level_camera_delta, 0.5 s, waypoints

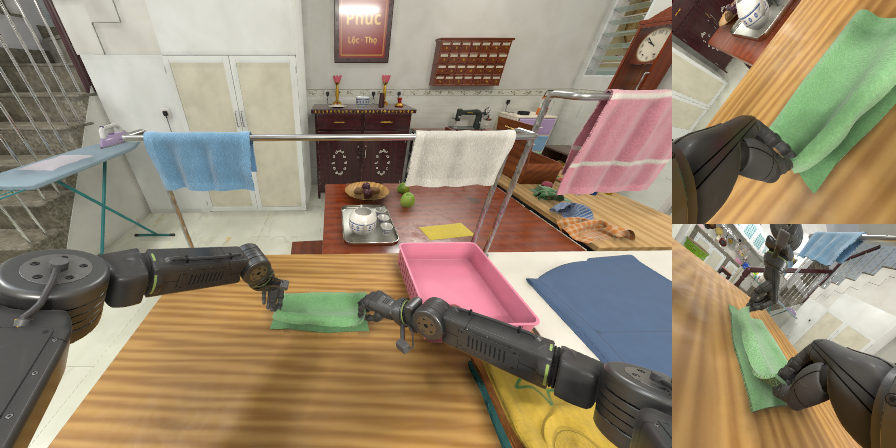R 77 571 434, -33 91 27, -69 -42 58, 0, tips 13 35 103, 18 47 107, 5 48 108, -11 42 102, -24 45 93. L -169 563 453, -6 95 -30, -20 -30 -93, 0, tips 12 -40 102, 19 -47 107, 3 -38 103, -11 -42 102, -25 -45 92. Base. Head 0 32. Camera 1382, 0 53 85, 100 0 0

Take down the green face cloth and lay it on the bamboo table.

R503495498500500500531t500482501i500514499m499513497r500519500l501518499 L499492499504499500536t501522502i497482496m501473501r500480500l501482499 B500500500 E500500
